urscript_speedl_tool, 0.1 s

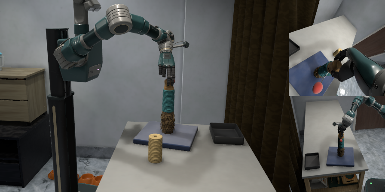R 122 292 1349, 0 100 0, 4 0 -100, 34, tips 16 22 124, 25 70 125, 6 72 125, -10 41 59, -21 40 53. Base. Camera 574, 0 26 97, 100 -1 0

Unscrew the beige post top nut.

speedl(in_tool([0.000, 0.000, 0.000, 0.00, 0.00, 0.00]), a=5)
rq_move(203)
set_thumb([-0.005, -0.020, 0.010])
set_index([0.000, 0.010, 0.005])
set_middle([0.001, 0.010, 0.005])
set_ring([0.001, 0.005, -0.010])
set_little([0.000, 0.000, 0.000])
set_base([0.000, 0.000, 0.00])
